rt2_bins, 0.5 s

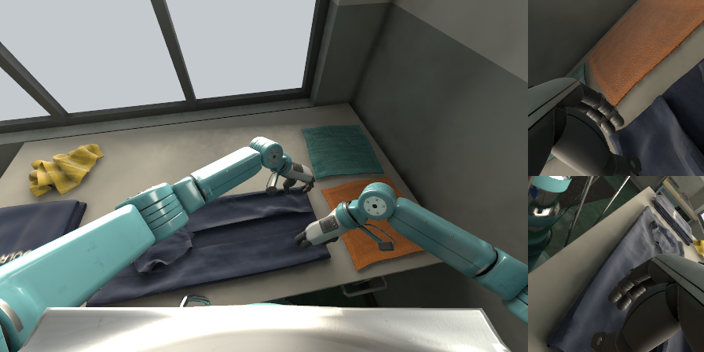R 302 -142 802, 0 0 -100, -19 98 0, 41, tips 15 19 124, 21 75 125, 4 75 125. L 480 -108 803, 1 0 -100, -20 98 0, 41, tips 15 -19 125, 21 -75 125, 4 -75 125. Base. Head 0 55. Camera 130 0 1383, 57 0 -82, 0 -100 0

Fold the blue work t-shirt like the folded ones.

0 128 127 109 128 128 128 146 128 128 128 128 128 128 128 128 128 128 127 109 128 130 126 145 128 128 128 128 128 128 128 128 128 128 128 128 128 128
